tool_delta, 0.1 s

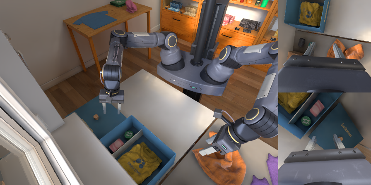R -176 658 504, -16 97 -16, -98 -17 -6, 58. L 221 613 285, -47 88 11, 62 24 75, 60. Base. Camera 814, -4 72 69, 100 6 0

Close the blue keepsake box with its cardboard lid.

R482517503497503519500 L500500500 B500500500
